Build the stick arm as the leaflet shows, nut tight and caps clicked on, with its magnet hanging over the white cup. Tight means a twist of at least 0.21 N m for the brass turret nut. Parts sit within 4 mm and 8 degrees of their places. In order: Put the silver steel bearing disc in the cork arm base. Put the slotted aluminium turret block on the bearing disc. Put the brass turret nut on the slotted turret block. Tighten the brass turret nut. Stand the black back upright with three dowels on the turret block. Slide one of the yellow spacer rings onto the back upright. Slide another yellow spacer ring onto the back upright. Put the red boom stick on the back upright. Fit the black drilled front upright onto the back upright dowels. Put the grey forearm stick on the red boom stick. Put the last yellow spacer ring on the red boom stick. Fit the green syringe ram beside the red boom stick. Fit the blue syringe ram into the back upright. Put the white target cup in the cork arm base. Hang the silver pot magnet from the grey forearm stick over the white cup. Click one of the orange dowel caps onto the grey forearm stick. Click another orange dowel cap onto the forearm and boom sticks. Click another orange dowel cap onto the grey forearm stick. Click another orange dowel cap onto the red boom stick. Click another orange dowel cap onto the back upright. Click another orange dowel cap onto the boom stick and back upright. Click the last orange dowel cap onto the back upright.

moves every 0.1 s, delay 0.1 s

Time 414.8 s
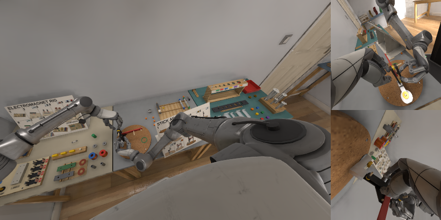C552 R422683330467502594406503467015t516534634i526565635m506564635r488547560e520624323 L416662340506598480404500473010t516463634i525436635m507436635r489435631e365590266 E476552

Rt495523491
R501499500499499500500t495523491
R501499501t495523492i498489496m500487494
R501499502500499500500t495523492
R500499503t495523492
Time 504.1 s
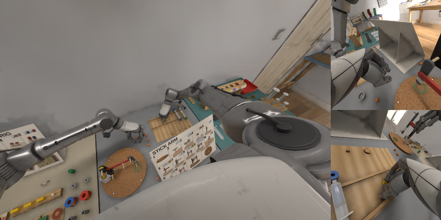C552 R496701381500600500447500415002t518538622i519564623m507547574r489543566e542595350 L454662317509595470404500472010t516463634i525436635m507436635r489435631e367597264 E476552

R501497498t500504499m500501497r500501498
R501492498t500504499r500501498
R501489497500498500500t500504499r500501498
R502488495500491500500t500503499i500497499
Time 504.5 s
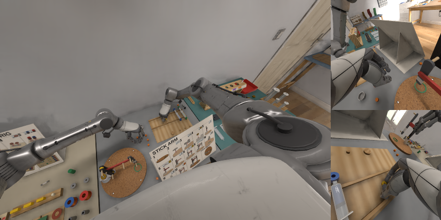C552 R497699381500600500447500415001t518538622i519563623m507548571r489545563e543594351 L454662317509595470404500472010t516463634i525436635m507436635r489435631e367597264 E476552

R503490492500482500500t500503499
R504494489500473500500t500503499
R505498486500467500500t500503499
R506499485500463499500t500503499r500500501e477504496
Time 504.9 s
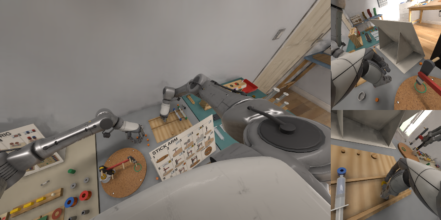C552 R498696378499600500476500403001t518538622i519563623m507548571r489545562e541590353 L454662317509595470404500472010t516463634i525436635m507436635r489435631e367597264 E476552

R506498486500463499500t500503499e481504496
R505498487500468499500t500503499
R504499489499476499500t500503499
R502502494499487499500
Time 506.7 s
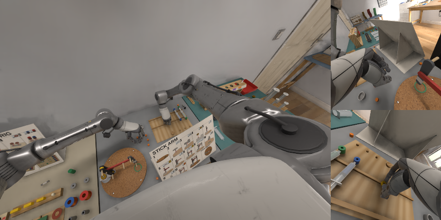C552 R500698372500600500531500405001t518538622i519563623m507548572r489545564e532590352 L454662318509595470404500472010t516463634i525436635m507436635r489435631e367597264 E476552

hold
Rt500502499i500499499
Rt500501500i500499500
Rt500499500i500501500
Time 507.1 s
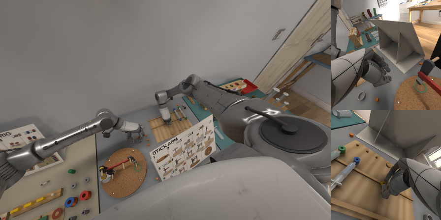C552 R500698372500600500531500405001t518538622i519563623m507548572r489545564e532589352 L454662317509595470404500472010t516463634i525436635m507436635r489435631e367597264 E476552

hold
R501499499t500498500i500502500
Rt500498500i500502500
Rt499495500i499505500m500500501r500500501
Rt499492500i499508500m500500504r500499504
Rm500500506r500499505
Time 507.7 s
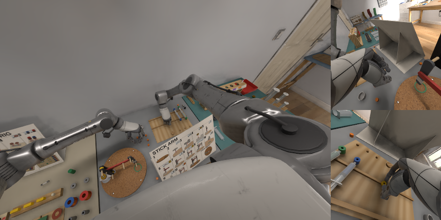C552 R501698372500600500531500405005t517535622i519566623m507547572r489545564e532590352 L454662317509595470404500472010t516463634i525436635m507436635r489435631e367597264 E476552

Rt499495500i499505500m500500506r500499505
Rm500500504
Rm500500503r500499502
R500496498
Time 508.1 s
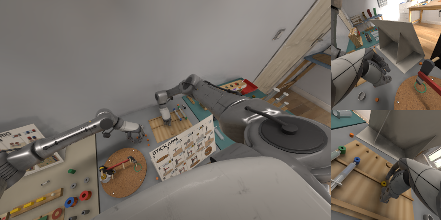C552 R501698372500600500531500405016t516528622i518573623m507547579r489544570e532590352 L454662317509595470404500472010t516463634i525436635m507436635r489435631e367597264 E476552

R500490498
R501483499r500500501
R501475499
R501475499
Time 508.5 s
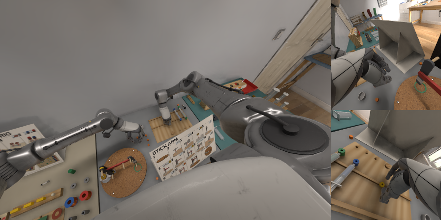C552 R500694372500600500531500405016t516528622i518574623m507547580r489543571e534586354 L454662317509595470404500472010t516463634i525436635m507436635r489435631e367597264 E476552

R501484499
hold
hold
hold
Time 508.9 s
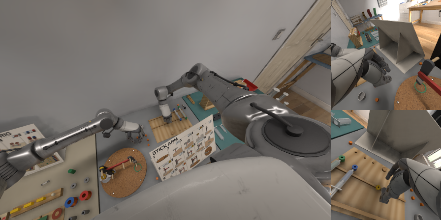C552 R501688372500600500531500405016t516528622i518574623m507547580r489543571e536579356 L454662317509595470404500472010t516463634i525436635m507436635r489435631e367597264 E476552

hold
R500497499 L501498499
R500492499e496495499 L501492499e501494502
R500485499e496488499 L500484499e501486501
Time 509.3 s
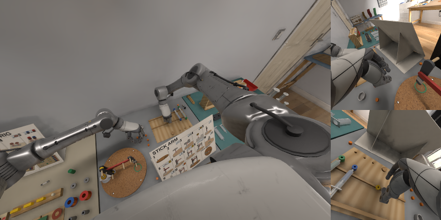C552 R500687372500600500531500405016t516528622i518574623m507547580r489543571e536579356 L454662317509595470404500472010t516463634i525436635m507436635r489435631e367597264 E476552

R501480499e497485498 L500481499e501481501
R501483498e497488498 L500484498e502484501
R501491498e497496498 L500491498e502491501
hold
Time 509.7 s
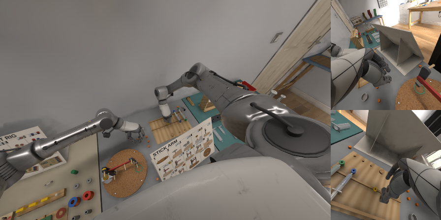C552 R500688372500600500531500405016t516528622i518574623m507547580r489543571e536579357 L454662317509595470404500472010t516463634i525436635m507436635r489435631e367597264 E476552

hold
hold
L501499499
hold
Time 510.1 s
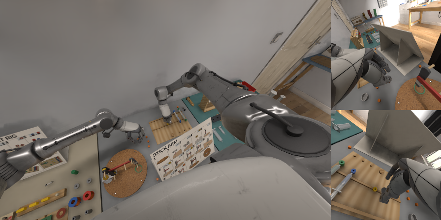C552 R501688372500600500531500405016t516528622i518574623m507547580r489543571e536579356 L454662317509595470404500472010t516463634i525436635m507436635r489435631e367597264 E476552

Rt500498502i500502503m500500502
Rt498490508i500513510m499501517
Rt495476512i503528512m498521542 L500499499
Rt494468509i506531508m499546549
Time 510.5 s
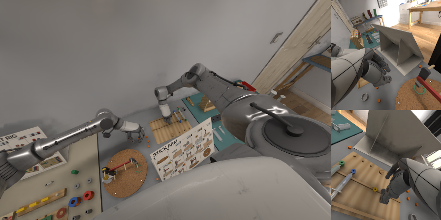C552 R501688372500600500531500405026t515522627i517582631m506547591r489543571e536579356 L454662317509595470404500472010t516463634i525436635m507436635r489435631e367597264 E476552

Rt495472503i507521503m501561536
Ri505508500m502540514
Ri503505499m501524501
Rm500509499
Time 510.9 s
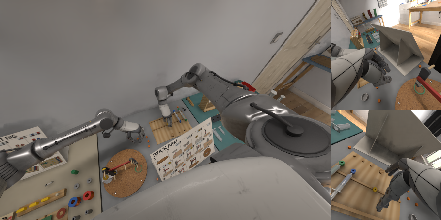C552 R501688372500600500531500405100t509491633i525609636m507605636r489543571e536579356 L454662317509595470404500472010t516463634i525436635m507436635r489435631e367597264 E476552

Rm500506500
Rt500503500i500498500m500498500 L500500498
R502506499501498500500t501506501i500494501m500493501 L492505489500497500500
R503516500501495500500t501509500i500491500m500489500 L481511477500494500500
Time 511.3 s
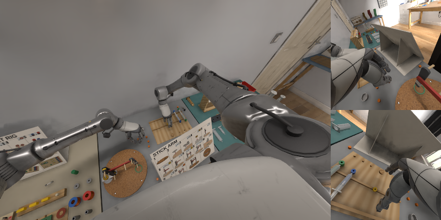C552 R501689372500600500532500405100t509493633i526609635m506609635r489543571e535580356 L453663316509595470404500471010t516463634i525436635m507436635r489435631e366597262 E476552

R502520499500495500500t502510500i500490500m500489500 L475515467500492500500
R500518499500497500500t502511500i500490500m500489500 L475516462500492500500
R501512498t502511500i500490500m500489500 L487511465500494500500
Rt502511500i500490500m500489500 L501504472
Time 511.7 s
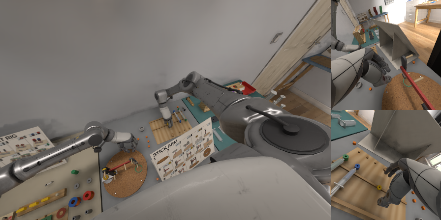C552 R502696372500600499537499407077t511505634i526598636m506597635r489543571e533587353 L444669304512595472408500461010t516463634i525436635m507436635r489435631e360598248 E476552

R501500500t502511500i500489500m500489500 L506501483
Rt502511500i500489500m500489500
Rt502510501i500489500m500489500
Rt501509501i500489500m500489500
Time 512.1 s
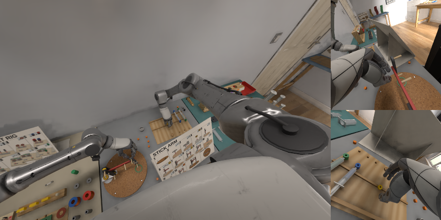C552 R501697372500600500537500407049t513518634i526584636m506582635r489543571e532588352 L445669298512595472408500460010t516463634i525436635m507436635r489435631e358599242 E476552

Rt501509500i500489500m500495500
Rt501505500i500495500m500495500
Rt501504500i500495500m500496500
Rt500501500i500499500m500499500
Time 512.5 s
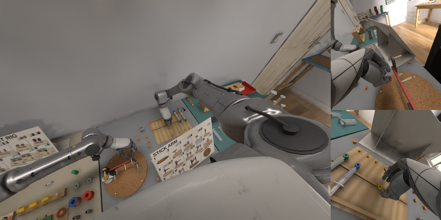C552 R501697372500600500537500407030t515527634i526573636m506574636r489543571e532588353 L445669298512595472408500460010t516463634i525436635m507436635r489435631e358599242 E476552

Rt500504499i500496499m500498499r500500499 L501499499
Rt500501500i500499500m500499500r501500500
Rt500502500i500499500
R502499499t500505499i500498499m500498499r500500498
Rt500501500i500501500m501500500r499500500
Ri500501500
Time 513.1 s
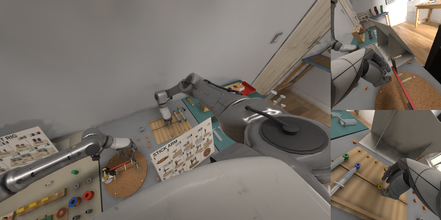C552 R502697372500600500537500407024t515531634i526570635m506571635r490543571e532588353 L445669298512595472408500460010t516463634i525436635m507436635r489435631e358599242 E476552

Rm500501501r500500501
hold
R501502498
R500508498501499500500
R500512498
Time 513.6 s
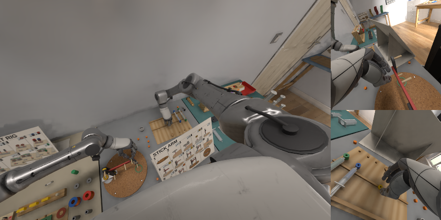C552 R502698372500600500537500407024t515531634i526571635m507571636r489543571e531590352 L445669298512595472408500460010t516463634i525436635m507436635r489435631e358599242 E476552

R500512499
R501509499500500500500
R501507498
R502505498
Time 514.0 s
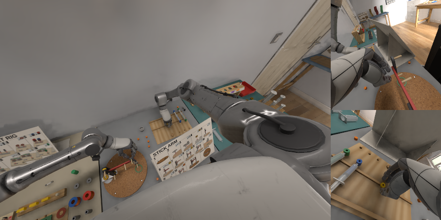C552 R501703372500600500538500407024t515531634i526571635m507571636r489543571e529595349 L445669298512595472408500460010t516463634i525436635m507436635r489435631e358599242 E476552

hold
hold
R501499499t500501500m500498500
Rt501504500i500496500m500495500
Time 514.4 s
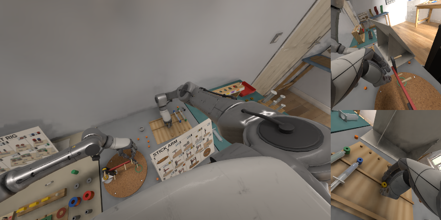C552 R502704372500600500538500407024t515531634i526571635m507571636r489543571e529597348 L445669298512595472408500460010t516463634i525436635m507436635r489435631e358599242 E476552

Rt501505500m500494500
Ri500496500m500494500
Rt501504500i500496500m500494499
Rt501504500i500496500m500494499
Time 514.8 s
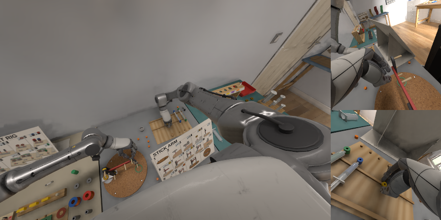C552 R502704372500600500538500407014t516535634i526567635m506565636r489543571e529597348 L445669298512595472408500460010t516463634i525436635m507436635r489435631e358599242 E476552

Ri500496500m500499499
Rt500499500i500495500
Rt500502499i500499499m500498499
Rt501508498i499498499m500495499r500500498
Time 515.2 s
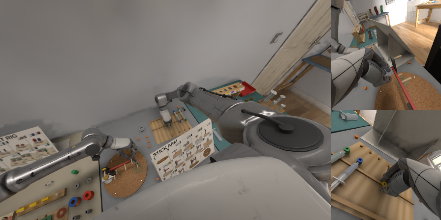C552 R502704372500600500538500407011t516536634i526563636m507563635r489543571e529597348 L445669298512595472408500460010t516463634i525436635m507436635r489435631e358599242 E476552

Rt501512497i499498499m500494499r500500497
R501496498t501510497i499496499m500495498r500500497
R501491498t501509497i499495498m500494497r500500497
R501485499t500508497i499494498r500500497e506490506
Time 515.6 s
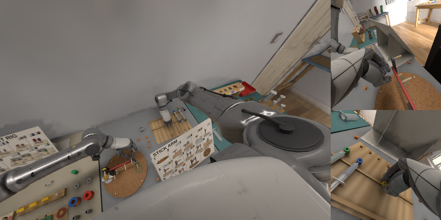C552 R502704372500600500538500407008t517539634i526564635m507562636r489543568e529596348 L445669298512595472408500460010t516463634i525436635m507436635r489435631e358599242 E476552

R501480499t500508498r500500497
R501484498t501510497r500501497
Rt501512497r500501497
R501498498t501512496r500501497
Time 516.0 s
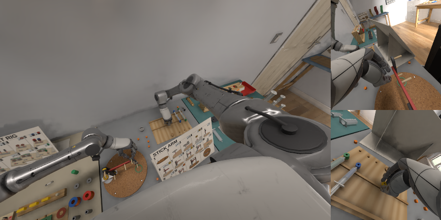C552 R501697372500600501538501407008t517539634i526563635m507561635r489544564e533589352 L445669298512595472408500460010t516463634i525436635m507436635r489435631e358599242 E476552

Rt501512496m499494498r500501497
Rt501512496i499494498
Rt501512496r500501499
R501498498t501512496m500493497r500501499
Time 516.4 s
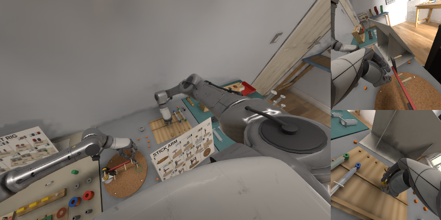C552 R502697372500600500538500407007t517539634i526563635m506561635r489545561e533589352 L445669298512595472408500460010t516463634i525436635m507436635r489435631e358599242 E476552

R501485497501501502500t501512496
R501468495502503505500t501512496
R501454491502506510500t500512496
R501448485501508513500t500512496
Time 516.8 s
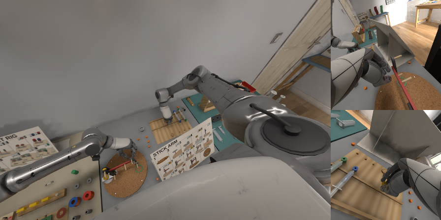C552 R501689371495600503535504406007t517539634i526563635m507561635r489546560e538582356 L445669298513595472408500460010t516463634i525436635m507436635r489435631e358599242 E476552

R499445481500509515500t500512496
R498445480499509515500t500512496
R498446479498509515500t500512496
R497447477498509516500t500512496
